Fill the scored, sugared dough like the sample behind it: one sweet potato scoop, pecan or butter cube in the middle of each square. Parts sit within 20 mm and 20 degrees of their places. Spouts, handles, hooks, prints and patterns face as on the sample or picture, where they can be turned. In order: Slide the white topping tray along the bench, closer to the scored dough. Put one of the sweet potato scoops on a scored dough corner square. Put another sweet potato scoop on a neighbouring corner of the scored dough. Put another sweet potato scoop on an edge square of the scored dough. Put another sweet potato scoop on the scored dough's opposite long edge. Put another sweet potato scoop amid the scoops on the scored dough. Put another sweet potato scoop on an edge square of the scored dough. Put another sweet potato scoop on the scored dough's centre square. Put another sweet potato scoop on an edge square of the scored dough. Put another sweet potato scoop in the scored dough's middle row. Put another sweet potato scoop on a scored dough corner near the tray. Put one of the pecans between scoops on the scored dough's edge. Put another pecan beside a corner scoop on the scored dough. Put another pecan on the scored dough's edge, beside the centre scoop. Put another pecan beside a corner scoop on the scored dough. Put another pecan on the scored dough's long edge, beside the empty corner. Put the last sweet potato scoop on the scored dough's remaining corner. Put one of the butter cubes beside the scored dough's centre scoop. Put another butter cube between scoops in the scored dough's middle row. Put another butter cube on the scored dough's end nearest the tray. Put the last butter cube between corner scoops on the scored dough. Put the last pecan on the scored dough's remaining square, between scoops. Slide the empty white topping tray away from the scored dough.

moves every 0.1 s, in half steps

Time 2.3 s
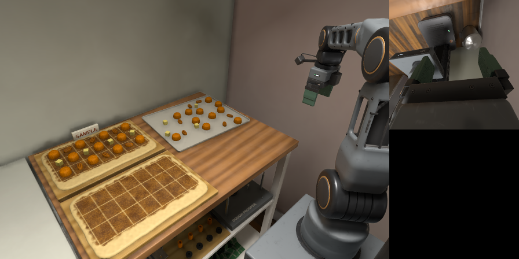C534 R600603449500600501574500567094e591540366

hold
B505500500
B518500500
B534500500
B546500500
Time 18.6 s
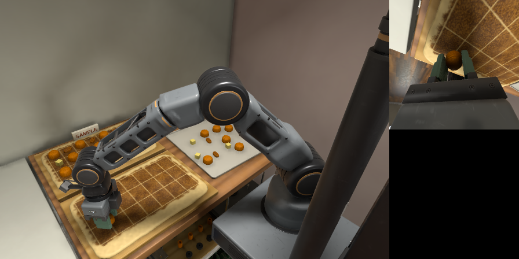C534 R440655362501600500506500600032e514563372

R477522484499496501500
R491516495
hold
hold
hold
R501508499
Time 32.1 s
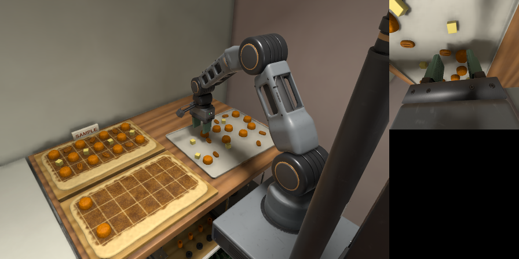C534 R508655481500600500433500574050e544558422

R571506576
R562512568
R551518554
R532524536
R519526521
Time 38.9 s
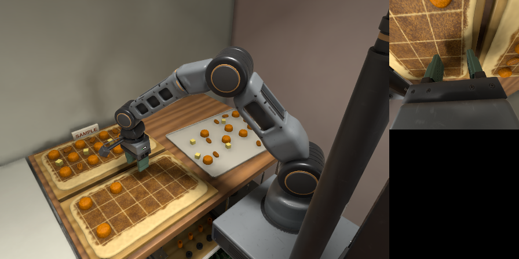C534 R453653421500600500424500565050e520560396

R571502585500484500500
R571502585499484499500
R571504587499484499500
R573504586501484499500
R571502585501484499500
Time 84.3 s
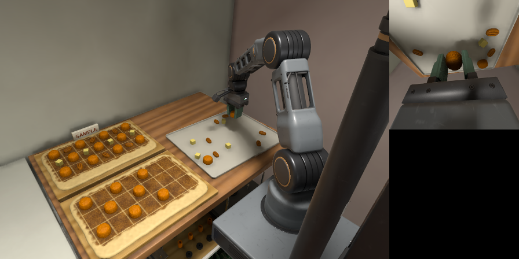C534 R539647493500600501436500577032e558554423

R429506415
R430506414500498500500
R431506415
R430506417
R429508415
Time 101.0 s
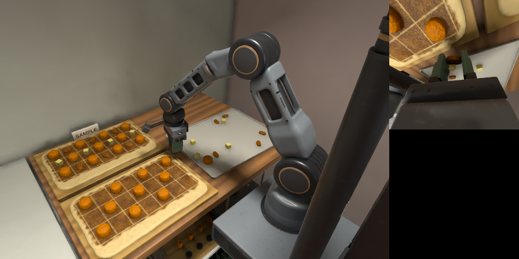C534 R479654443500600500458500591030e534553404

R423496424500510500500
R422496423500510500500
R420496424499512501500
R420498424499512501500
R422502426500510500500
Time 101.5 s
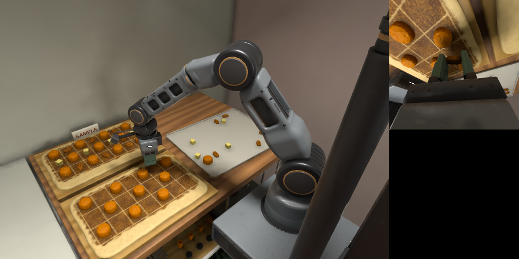C534 R460653424500600500467500594030e524557397

R430512431500510500500
R442524442499508501500
R461536463500506503500
R481540482
R494534494
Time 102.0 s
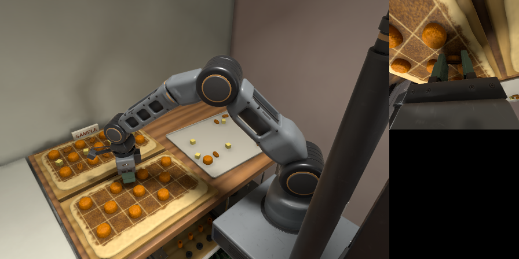C534 R445660409500600501474500597030e514565392

R500524500
R501516501
R501508501
R500504500
hold
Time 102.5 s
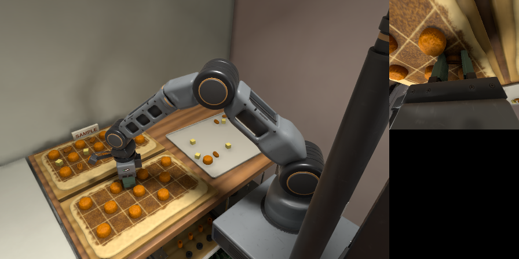C534 R445664409500600500474500596030e512566393

hold
R500498500500500500513
hold
hold
R500498500
R500496500
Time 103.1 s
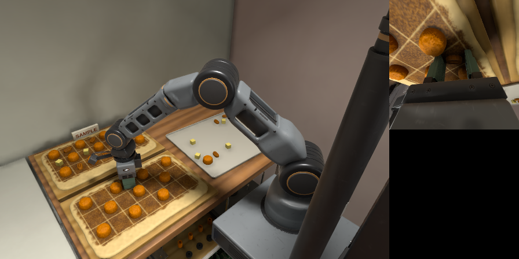C534 R445663409500600500474500596043e512566393

R500492500
R501480501
R506466506
R527456518500498500500
R552456530499496499500
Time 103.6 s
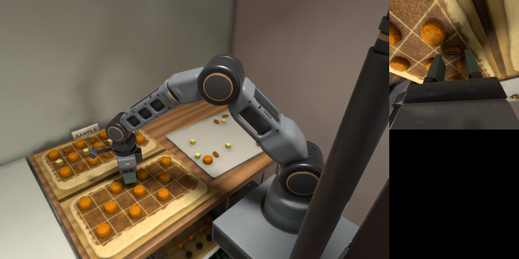C534 R447657410500600500473499596043e516562393

R575470543499494499500
R589486552500492500500
R593498556500492500500
R595502554500492500500
R595504554500494500500
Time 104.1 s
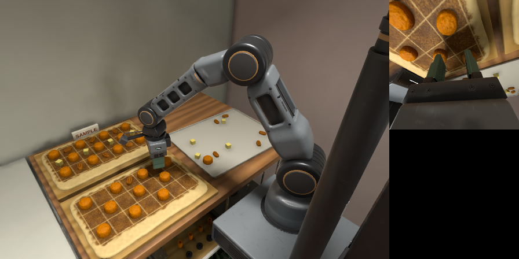C534 R470653424499600500467500594043e531552396

R595504554501494499500
R593504556500492497500
R593506556500492497500
R593506556500492500500
R593504556500492500500
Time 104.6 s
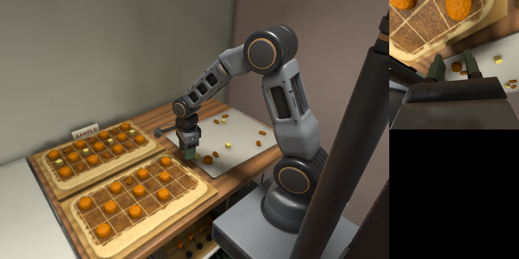C534 R495655439500600500460500592043e543547400

R593504556501492499500
R592508554501494499500
R582514548500494500500
R566520541500494500500
R543526527
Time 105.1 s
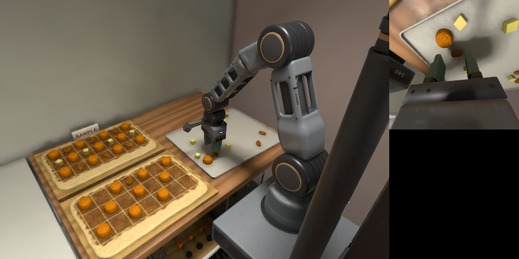C534 R517657452499600500455500589043e551546405

R524528515
R510518507
hold
hold
hold
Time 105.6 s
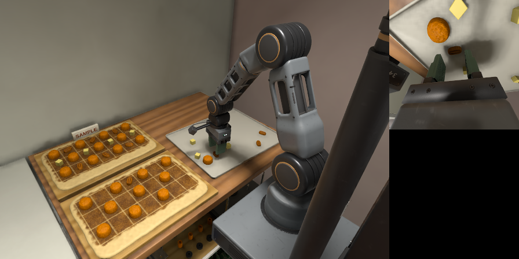C534 R521661454500600500454500589043e551548408

R497512500500496500500
R497524500500494500500
R499530499
R500528500500498500500
R500522500
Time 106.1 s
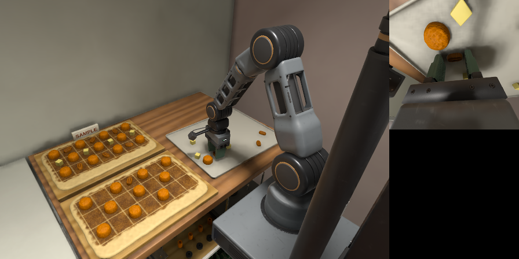C534 R520668454500600500452500587043e549550411

R500514500
R500506500
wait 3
R500500500500500500487
hold
hold
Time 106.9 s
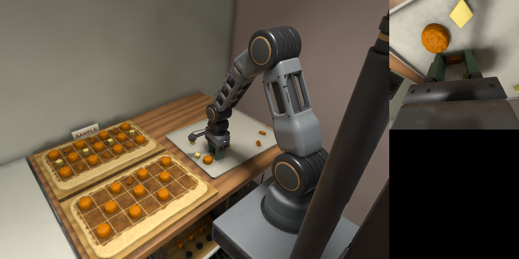C534 R520669454500600500452500587043e548551413

hold
hold
hold
R500492500
R500478500
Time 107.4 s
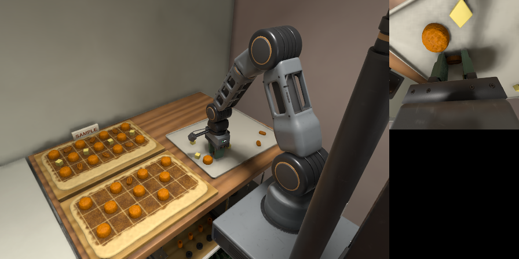C534 R520668454500600500452500587031e548550412

R494460492
R481446479
R464448457
R445462436
R433476422
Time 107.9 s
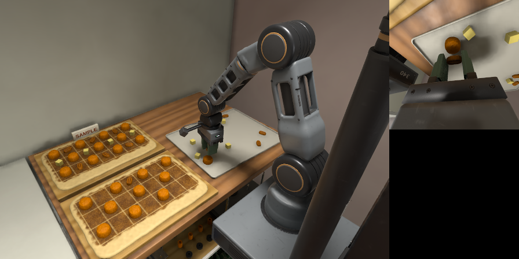C534 R511656443500600500451500587031e551545401

R427488417
R426494416
R424496414500498500500
R424498414
R427498414
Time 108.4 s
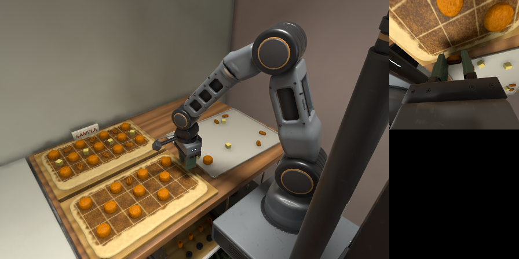C534 R491654420500600501451499587031e545545393

R426496416
R424496414
R424498414
R424498414
R424498414
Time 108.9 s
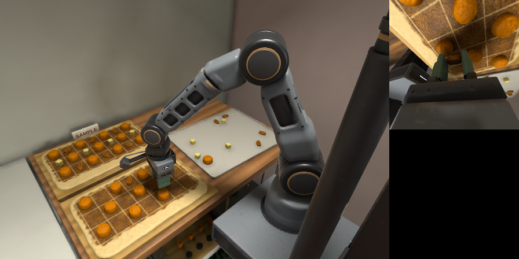C534 R472653397500600501451500587031e535548386

R424498414
R424498414
R424498414
R429506418
R435520427
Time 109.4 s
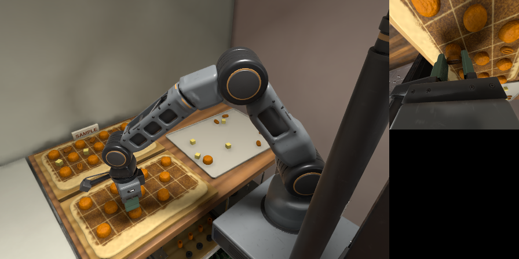C534 R452653375500600500451500587031e523555378

R451532445500498500500
R472542468
R488540489499500501500
R496530499
R500520500
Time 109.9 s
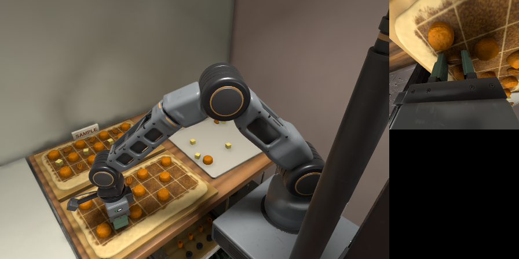C534 R447662369500600500450500587031e515562375

R500512500
R500508500
hold
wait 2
R500498500500500500512
hold
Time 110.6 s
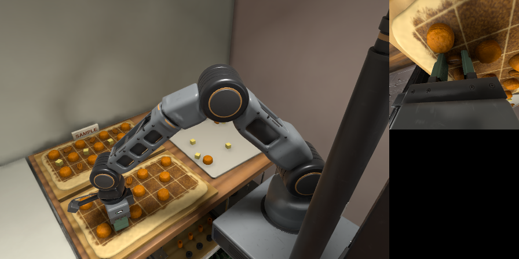C534 R447663369500600500450500587031e514563374

R500496500
hold
R500496500
R501494501
R501480501
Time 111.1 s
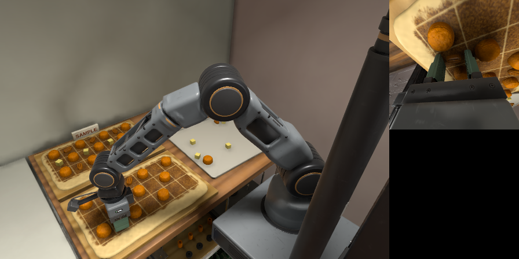C534 R447662369500600500450500587043e514562375

R506464506
R525454526500498500500
R548456548500494500500
R567470566500492500500
R578488574500492500500
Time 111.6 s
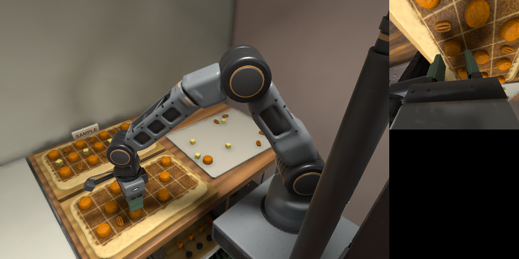C534 R458653380500600500447500585043e525554379

R583498579500494500500
R583500579501494499500
R583502579501492499500
R583504579501492499500
R581502580499492499500
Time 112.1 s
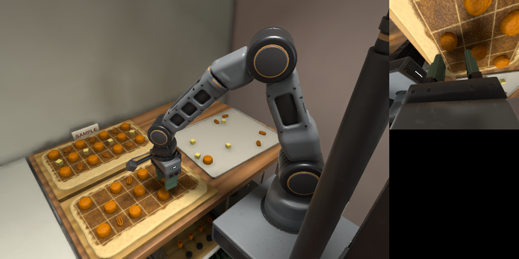C534 R478653399500600500442500581043e539546386

R581502580499492499500
R581502580501492499500
R583502579501492499500
R583502579501492499500
R581504580500494500500
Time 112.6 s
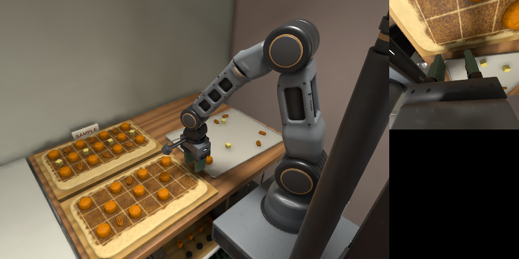C534 R502654422500600500435500576043e550543390

R581504580500492500500
R583502581501492499500
R583502581501492499500
R581502580501492499500
R580504582501492499500
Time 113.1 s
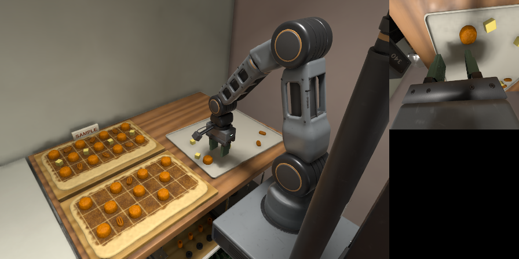C534 R524654443500600500430500572043e557543396

R581504583501492499500
R581504583501494499500
R581502583501494499500
R581502580500492500500
R583504581500492500500
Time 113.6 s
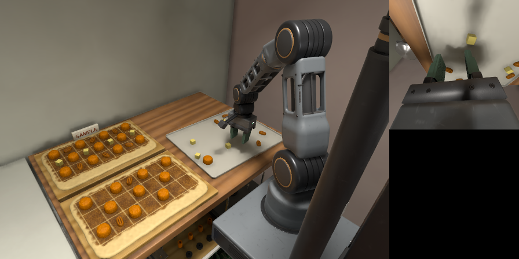C534 R546655464499600499425500567043e561545406

R583504581501492499500
R581504583501492499500
R581504583501492499500
R581506580501492499500
R572512572500494500500
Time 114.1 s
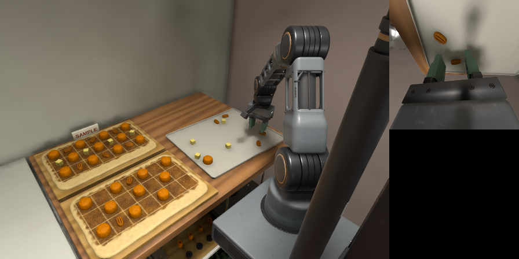C534 R567656485500600500421500561043e568551420

R561520561500496500500
R541526544501496499500
R523528525
R509518511
hold
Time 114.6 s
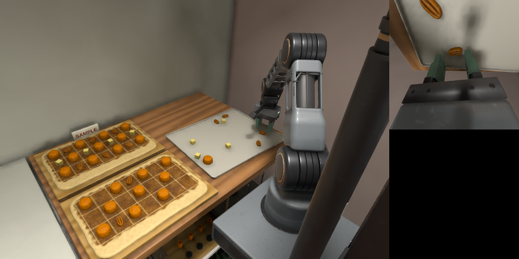C534 R575662493500600500420500559043e572558429

hold
R500500500
R500502500500498500500
R499512501500492500500
R497524500500488500500
R497530500500490500500
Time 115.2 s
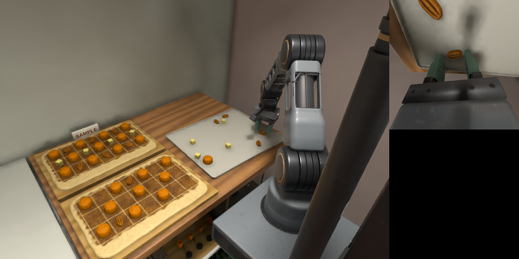C534 R575665493500600500416500555043e572559430

R499528501500494500500
R500522500
R500514500
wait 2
R500500500
hold
R500500500500500500487
hold
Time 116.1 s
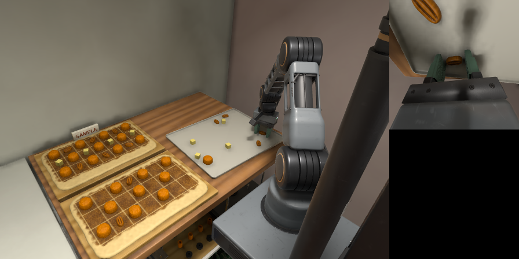C534 R575669494500600500415500553043e572561433

hold
hold
hold
hold
R500498500
R500484500
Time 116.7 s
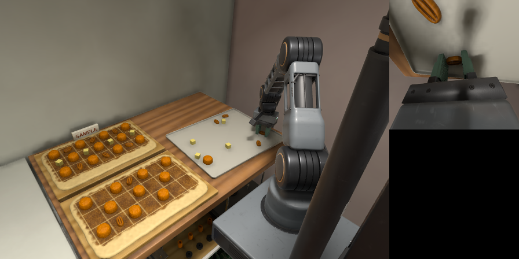C534 R575669494500600500415500553030e572561433

R497468497
R483456483
R465452464
R443460443
R428474428
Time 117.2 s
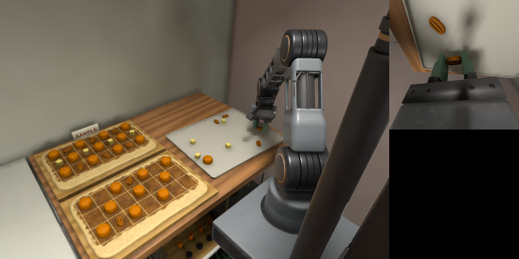C534 R568659486500600500415500553030e569553423

R420488421
R417494419
R417496419499498501500
R417496419
R419496420500498500500
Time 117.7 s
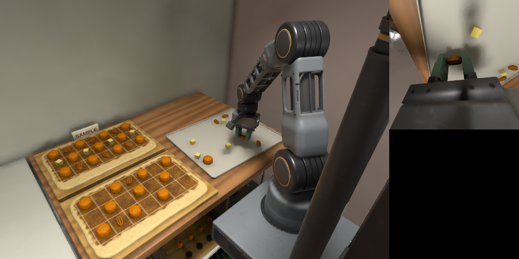C534 R546656465500600500415500552030e562546409

R417494419
R417494419
R417496419
R417496419
R417496419
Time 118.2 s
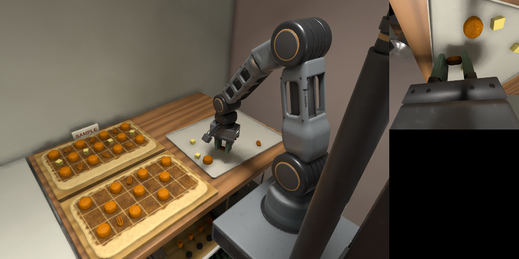C534 R524655443501600501415500552030e557543397

R417496419499498501500
R417496419
R417496419
R416496420
R416496420
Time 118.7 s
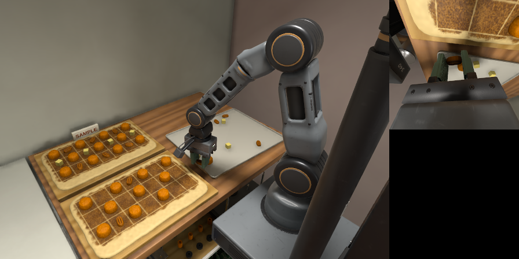C534 R502654422500600501414500551030e551543391

R417496419
R415496419499498501500
R415496419
R415498419
R416500420
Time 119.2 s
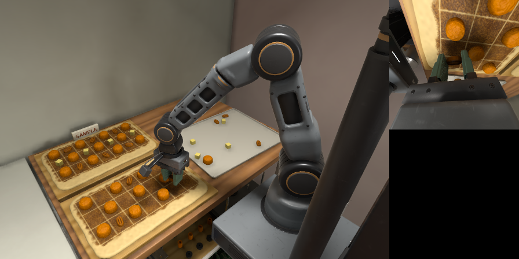C534 R480653400500600500414500551030e540546386

R422512426
R433524437500498500500
R455536457
R477542478
R493538493
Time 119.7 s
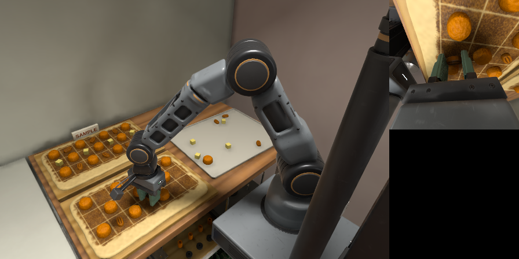C534 R466659386501600501413500550030e527552382

R499526499
R500516500
R500510500
hold
hold
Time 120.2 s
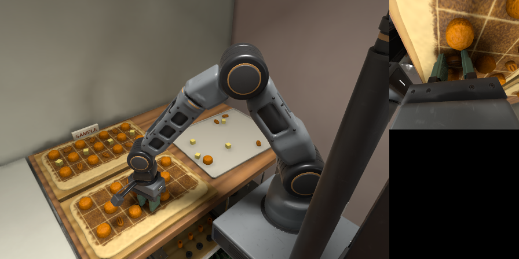C534 R466664385500600500413500550030e525554382

hold
R500498500500500500509
hold
R500498500
R500498500
R500496500
R500494500
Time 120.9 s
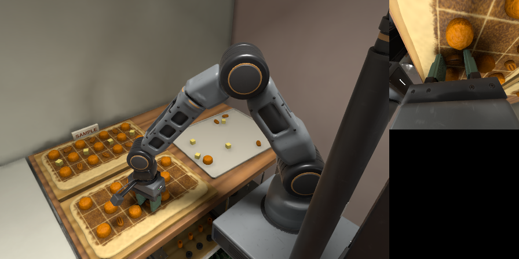C534 R466663385500600500413500550039e525554382

R501482501
R506466506
R523456522500498500500
R545456540501496499500
R565470556501494499500
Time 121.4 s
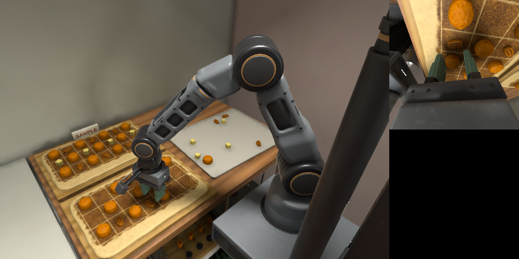C534 R471654390500600501413500549039e533549383

R578486566503492500500
R582496570503492500500
R582500570503492497500
R581502572503492497500
R582502573503492497500
